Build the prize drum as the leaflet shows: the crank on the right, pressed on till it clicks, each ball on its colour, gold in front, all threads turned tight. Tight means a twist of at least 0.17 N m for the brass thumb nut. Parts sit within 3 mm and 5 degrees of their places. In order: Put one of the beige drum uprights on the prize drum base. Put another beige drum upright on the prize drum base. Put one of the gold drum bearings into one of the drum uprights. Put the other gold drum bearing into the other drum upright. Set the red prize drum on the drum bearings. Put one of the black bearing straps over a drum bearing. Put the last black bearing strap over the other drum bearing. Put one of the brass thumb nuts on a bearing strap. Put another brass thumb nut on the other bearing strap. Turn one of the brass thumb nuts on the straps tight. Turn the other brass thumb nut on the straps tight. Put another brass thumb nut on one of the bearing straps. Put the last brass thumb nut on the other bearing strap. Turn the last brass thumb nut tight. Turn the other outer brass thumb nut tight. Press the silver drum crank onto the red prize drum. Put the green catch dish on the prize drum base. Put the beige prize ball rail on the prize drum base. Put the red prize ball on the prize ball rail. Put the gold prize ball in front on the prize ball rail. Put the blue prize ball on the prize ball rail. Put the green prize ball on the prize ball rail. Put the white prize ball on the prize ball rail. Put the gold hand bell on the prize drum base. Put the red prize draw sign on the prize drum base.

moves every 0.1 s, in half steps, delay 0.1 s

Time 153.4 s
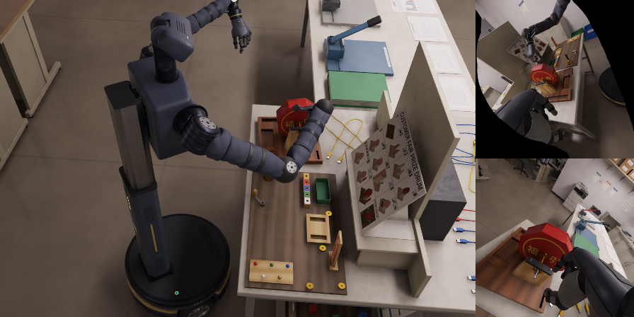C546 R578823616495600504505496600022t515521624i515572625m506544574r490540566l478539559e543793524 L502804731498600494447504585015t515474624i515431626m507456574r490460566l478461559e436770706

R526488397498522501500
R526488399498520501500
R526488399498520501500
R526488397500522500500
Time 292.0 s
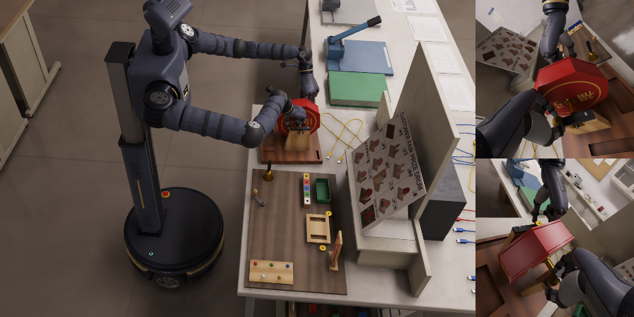C546 R563834630500600500589500546017t514525624i515569625m507544574r490540566l479539560e512769545 L578834667500600500473500596008t519469624i515437625m507456564r490459556l478459551e500793714

hold
hold
L502498499
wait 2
Lt494487496i503513496
L501498497500496500500t497494498i501506498
L501498497500470500500t500501500i500499500
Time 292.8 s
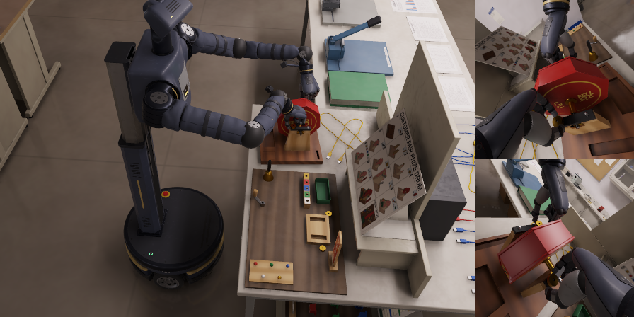C546 R563834630500600500589500546017t514525624i515569625m507544574r490540566l479539560e512769545 L578834667500600500473500596008t518469624i515437625m507455563r490457556l478458551e501793714

L500500500500440500500t500501500i500498500
L498500501500426500500t500502500i500497500
L498500501500424500500i500497500
L500500500500424500500
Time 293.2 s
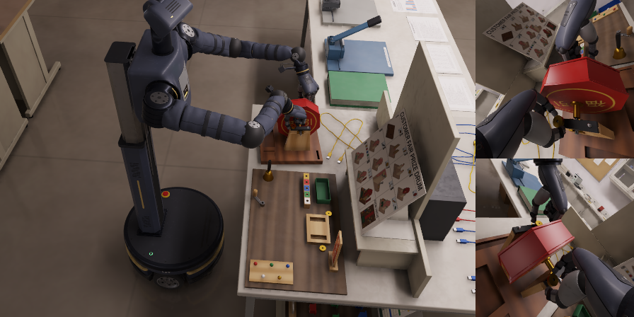C546 R563834630500600500589500546017t514525624i515569625m507544574r490540566l479539560e512769545 L579834667500600500439500579012t518472625i515435625m507455563r490457556l478458551e495795719

L500502500500430500500t501500500i500499500
L499500498500456500500
L499500498500484500500t500501500m500500501r500500501l500500501
L500500500t498502500m500501505r500502504l500502504
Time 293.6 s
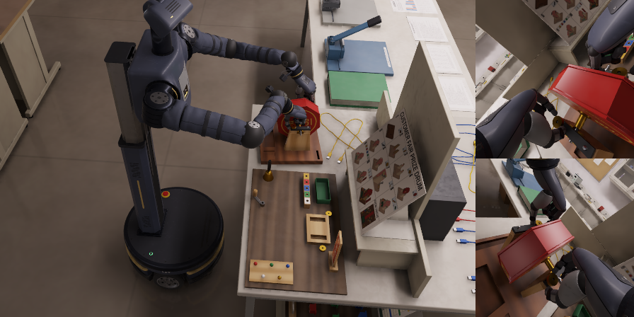C546 R563834630500600500589500546017t514525624i515569625m507544574r490540566l479539560e512769545 L579833667500600500409500542014t519473624i515433625m507455563r490457556l478458551e491798721

hold
Lt498501500i500499501m500501507r500501504l500500503
Lm500500505l501501504
Lt499500500m500500505r500500502l501501504
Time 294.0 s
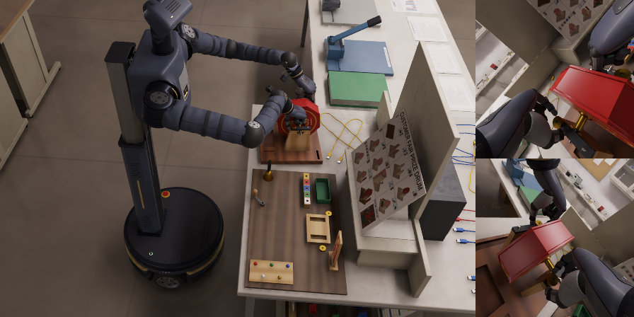C546 R563834630500600500589500546017t514525624i515569625m507544574r490540566l479539560e512769545 L579834667500600500409500542015t517475624i515432625m507457568r490459560l478460554e491798721

L498502501t499500500m500500502r500500502
Lm500500502r500500502
Lm500500502r500500502l501500502
Lr500500502
